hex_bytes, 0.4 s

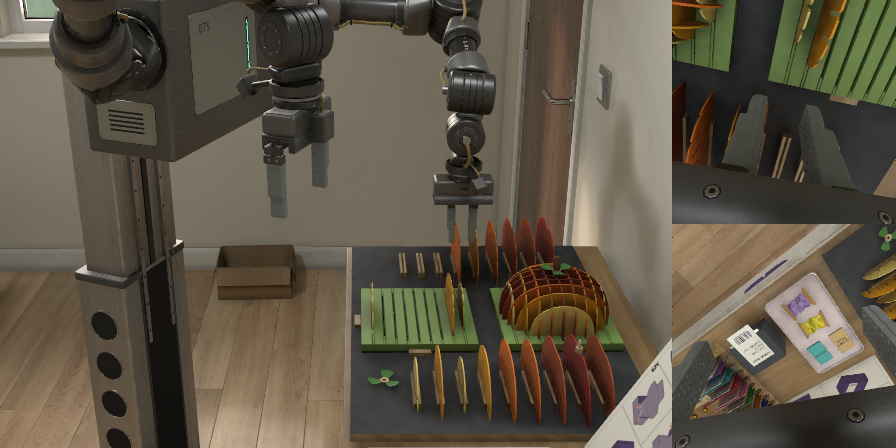R -54 439 1158, 0 100 0, 42 0 91, 110. L 233 729 1673, 0 100 0, -100 0 2, 26. Base. Camera 888, -1 39 92, 100 2 0

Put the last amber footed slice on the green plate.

8008008008008008000003726AF80E800800800C33800800800
